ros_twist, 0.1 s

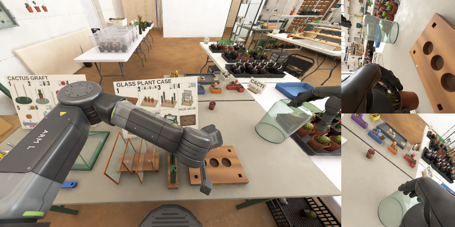R 382 -469 261, 0 0 -100, 100 0 0, 96, tips 15 -12 123, 21 106 124, 4 106 125, -13 107 122, -28 104 102. L 362 -136 133, 55 12 -82, -22 98 0, 36, tips 15 -19 124, 21 -70 125, 4 -71 126, -12 -65 122, -28 -67 109. Base. Head -1 40. Camera 110 -5 535, 72 -1 -69, -1 -100 0

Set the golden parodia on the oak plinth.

right_twist: {linear: {x: 0.000, y: 0.000, z: 0.000}, angular: {x: 0.00, y: 0.00, z: 0.00}}
right_gripper: {position: 0.096}
right_thumb: {thumb_x: 0.000, thumb_y: 0.000, thumb_z: 0.000}
right_index: {index_x: 0.000, index_y: 0.000, index_z: 0.000}
right_middle: {middle_x: 0.000, middle_y: 0.000, middle_z: 0.000}
right_ring: {ring_x: 0.000, ring_y: 0.000, ring_z: 0.000}
right_little: {little_x: 0.000, little_y: 0.000, little_z: 0.000}
left_twist: {linear: {x: -0.105, y: -0.158, z: -0.128}, angular: {x: 0.04, y: 0.00, z: -0.10}}
left_gripper: {position: 0.021}
left_thumb: {thumb_x: 0.002, thumb_y: -0.045, thumb_z: -0.006}
left_index: {index_x: 0.000, index_y: 0.010, index_z: -0.010}
left_middle: {middle_x: 0.000, middle_y: 0.000, middle_z: 0.000}
left_ring: {ring_x: 0.000, ring_y: 0.000, ring_z: 0.000}
left_little: {little_x: 0.000, little_y: 0.000, little_z: 0.000}
cmd_vel: {linear: {x: 0.000, y: 0.000}, angular: {z: 0.00}}
head: {pan: 0.00, tilt: 0.00}
